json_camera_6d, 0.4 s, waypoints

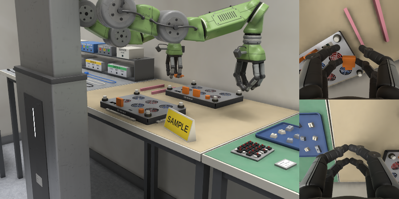R 344 -45 1142, -1 97 26, -66 -20 72, 0, tips 18 -8 146, 18 5 146, -18 7 146, -18 -6 146. L 115 -122 1566, -1 96 27, -18 -27 95, 42, tips 19 29 147, 18 -29 147, -18 -22 146, -18 22 147. Base. Camera 382, 1 -97 -26
{"right": {"position": [0.344, -0.045, 1.142], "rotation": [-0.748, 0.163, -0.644, -0.664, -0.196, 0.722], "gripper": 0.000, "thumb": [0.018, -0.008, 0.146], "index": [0.018, 0.005, 0.146], "middle": [-0.018, 0.007, 0.146], "ring": [-0.018, -0.006, 0.146]}, "left": {"position": [0.115, -0.122, 1.566], "rotation": [-0.984, 0.040, -0.173, -0.178, -0.267, 0.947], "gripper": 0.042, "thumb": [0.019, 0.029, 0.147], "index": [0.018, -0.029, 0.147], "middle": [-0.018, -0.022, 0.146], "ring": [-0.018, 0.022, 0.147]}, "base": [0.000, 0.000, 0.000]}

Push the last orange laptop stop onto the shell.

{"right": {"position": [0.344, -0.045, 1.142], "rotation": [-0.748, 0.163, -0.643, -0.664, -0.196, 0.722], "gripper": 0.000, "thumb": [0.018, -0.005, 0.145], "index": [0.018, 0.001, 0.145], "middle": [-0.018, 0.004, 0.144], "ring": [-0.018, -0.002, 0.145]}, "left": {"position": [0.115, -0.117, 1.517], "rotation": [-0.848, -0.147, 0.510, 0.530, -0.218, 0.819], "gripper": 0.042, "thumb": [0.019, 0.029, 0.147], "index": [0.018, -0.029, 0.147], "middle": [-0.018, -0.002, 0.139], "ring": [-0.018, 0.002, 0.140]}, "base": [-0.001, 0.000, 0.000]}
